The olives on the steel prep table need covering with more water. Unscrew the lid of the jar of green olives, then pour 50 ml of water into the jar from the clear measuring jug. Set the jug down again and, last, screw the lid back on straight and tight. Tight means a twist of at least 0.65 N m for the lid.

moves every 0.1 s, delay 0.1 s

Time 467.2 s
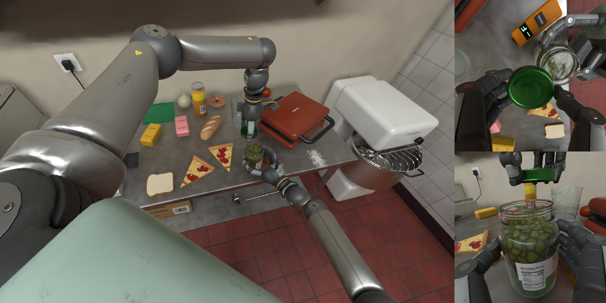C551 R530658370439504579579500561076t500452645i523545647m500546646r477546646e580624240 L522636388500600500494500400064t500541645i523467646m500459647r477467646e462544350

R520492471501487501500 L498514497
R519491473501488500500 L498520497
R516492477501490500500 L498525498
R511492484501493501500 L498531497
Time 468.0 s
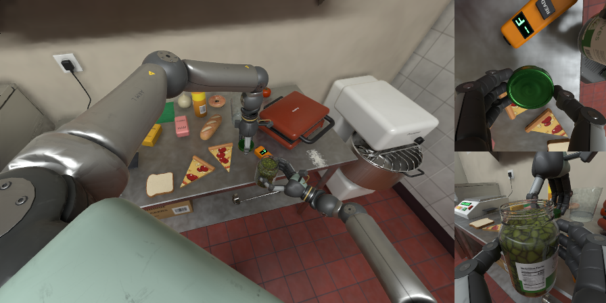C551 R540656354422503563563500578076t500452645i523545647m500546646r477546646e593618238 L520660388499600499494499400064t500541645i523466646m500459647r477467646e465559350

L497529498
R500496498 L498524497
L499519497
L498514497
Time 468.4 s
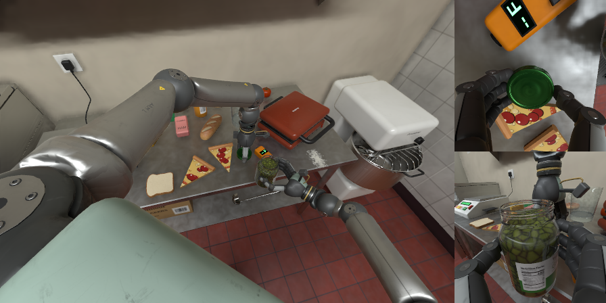C551 R540656354422503563563500578076t500452645i523545647m500546646r477546646e593618238 L520672388500600499494499400064t500541645i523466646m500459647r477467646e467565348

L498510498
L499507498
L499504498
hold
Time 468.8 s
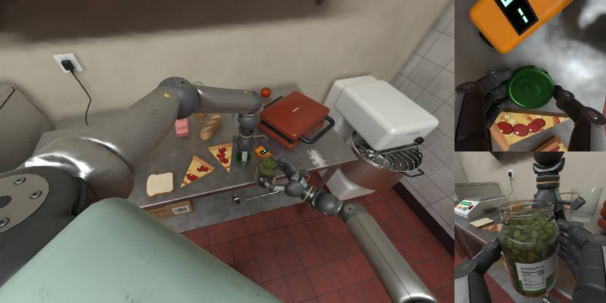C551 R540657354422503563563500578076t500452645i523545647m500546646r477546646e593618238 L519678387500600500494500400064t500541645i523466646m500459647r477467646e468569347

hold
L500498498
hold
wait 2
L499498498t500469492i500518496m500517497r500516496
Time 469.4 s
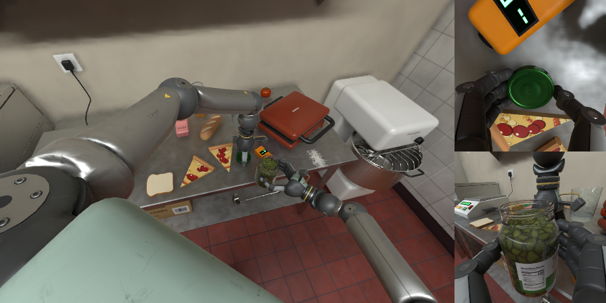C551 R540656354422503563563500578076t500452645i523545647m500546646r477546646e593618238 L519678388500600500494500400065t500541645i523466646m500459647r477467646e468569347

Lt500485498i500508499m500508499r500507499
Lt500501500i500500501m500500501r500500501
Li500499500m500499500r500499500
hold
Lt500500499i500499500m500499500r500499500
Lt500501500i500499500m500498500r500498500
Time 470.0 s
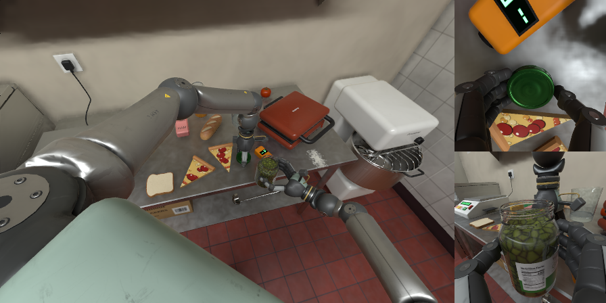C551 R540657354422503563563500578076t500452645i523545647m500546646r477546646e593618238 L519678388500600500494500400069t500544645i523464647m500457647r477465647e468569347

Lt500505500i500493500m500494500r500493500
Lt500509500i500485499m500492499r500485499
Lt500508500i500485499
Lt500504501i500491500m500497500r500492500
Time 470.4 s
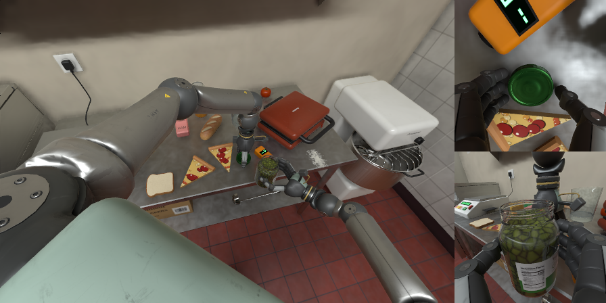C551 R540657354422503563563500578076t500452645i523545647m500546646r477546646e593618238 L519678388500600500494500400082t500550645i523453646m500451646r477454647e468569347

Lt500500501i500498500m500501500
Lt500498500
Li500502500r500501500
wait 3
L499495498
L499491498
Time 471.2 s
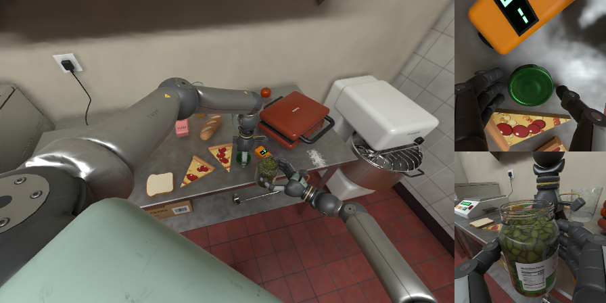C551 R540657354422503563563500578076t500452645i523545647m500546646r477546646e593618238 L519678388500600500494500400080t500549645i523452646m500451646r477452647e468568347

L499482498501499499500
L499472499502499498500
L497471502504495493500
L495477505507491487500
